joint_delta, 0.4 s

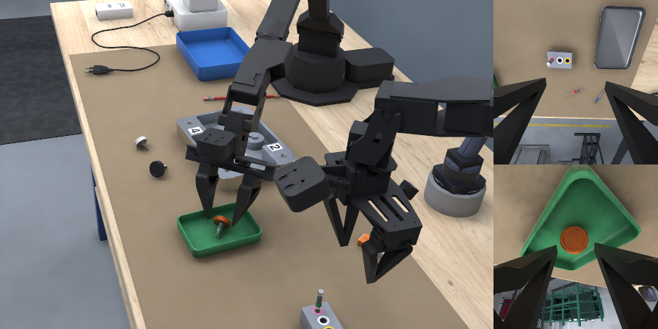R joints 50 31 87 2 32 2, 430 -31 888, 31 39 -86, -74 68 4, 42. L joints 39 2 96 -3 82 40, 354 245 1032, 4 3 -100, -1 100 3, 66. Camera 686 709 1552, -30 -76 -58, -94 33 5

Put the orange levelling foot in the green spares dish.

R500500487496538504500
